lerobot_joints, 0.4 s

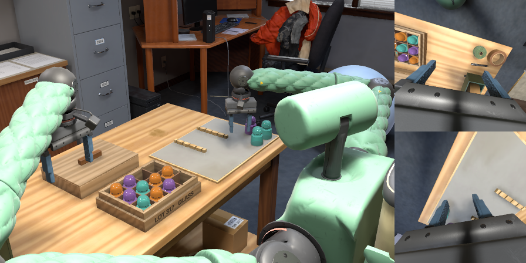R joints 129 82 -118 120 -81 96 -96, 590 -507 126, 0 0 -100, 73 68 1, 56. L joints 127 57 -98 115 118 -103 60, 610 275 326, 0 0 -100, 0 100 0, 110. Torso joints 491. Base. Camera -214 875 883, 53 -73 -43, -81 -58 -2
{"right_j1.pos": 129.4, "right_j2.pos": 82.2, "right_j3.pos": -118.4, "right_j4.pos": 119.8, "right_j5.pos": -80.7, "right_j6.pos": 96.1, "right_j7.pos": -96.2, "right_grip.pos": 51, "left_j1.pos": 127.1, "left_j2.pos": 57.4, "left_j3.pos": -97.7, "left_j4.pos": 115.4, "left_j5.pos": 118.1, "left_j6.pos": -102.6, "left_j7.pos": 59.8, "left_grip.pos": 100, "t1.pos": 491.4, "forward.pos": 0.0, "left.pos": 0.0, "turn_left.pos": 0.0}

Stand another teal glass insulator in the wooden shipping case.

{"right_j1.pos": 127.8, "right_j2.pos": 88.6, "right_j3.pos": -115.3, "right_j4.pos": 114.0, "right_j5.pos": -84.5, "right_j6.pos": 100.5, "right_j7.pos": -107.2, "right_grip.pos": 51, "left_j1.pos": 127.1, "left_j2.pos": 57.4, "left_j3.pos": -97.8, "left_j4.pos": 115.3, "left_j5.pos": 118.1, "left_j6.pos": -102.6, "left_j7.pos": 59.7, "left_grip.pos": 100, "t1.pos": 491.4, "forward.pos": 0.0, "left.pos": 0.0, "turn_left.pos": 0.0}
